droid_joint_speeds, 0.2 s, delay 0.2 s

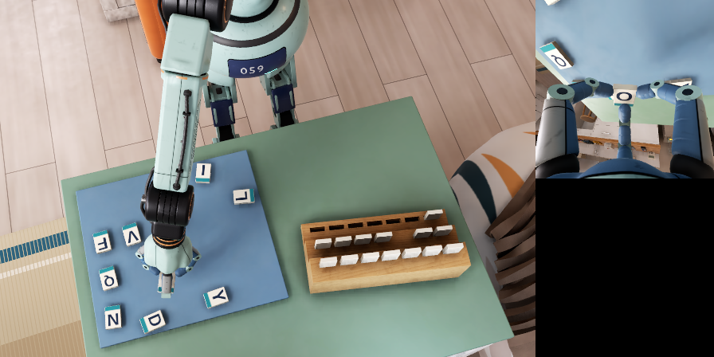R joints 27 47 84 -6 27 -68, 574 -314 70, 23 -21 -95, 68 73 1, 29, tips 0 -26 133, 20 14 133, -15 9 130. Torso joints 316. Base. Camera 939 -200 1291, -39 10 -91, 26 97 0

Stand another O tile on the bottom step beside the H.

[-0.52, -0.33, 0.46, -1.03, -0.01, 0.13, 0.90, 0.000, 0.000, 0.000, 0.000, 0.000, 0.000, 0.000, 0.000, 0.000, 0.000, 0.000, 0.000, 0.00]
